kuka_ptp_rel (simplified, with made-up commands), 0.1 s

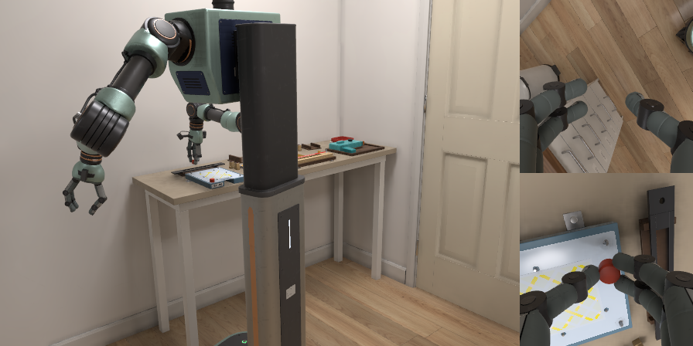R joints 21 9 80 7 -88 19, 577 -311 86, 21 -4 -98, 91 -36 21, 11, tips 0 -14 144, 12 14 146, -12 14 146. L joints -37 50 132 23 -76 72, 309 372 112, 25 15 -96, -74 -60 -29, 35, tips 0 27 146, 12 -26 147, -12 -25 146. Torso joints 824. Base. Camera -924 1015 539, 63 -74 -26, -77 -64 -3

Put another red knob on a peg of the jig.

R: PTP_REL {A1 3.25, A2 -0.49, A3 -5.69, A4 -0.26, A5 -0.48, A6 -0.78}
R: GRIP(0.0)
L: PTP_REL {A1 -0.12, A2 0.08, A3 0.09, A4 -0.05, A5 0.05, A6 0.13}
L: GRIP(34.9)
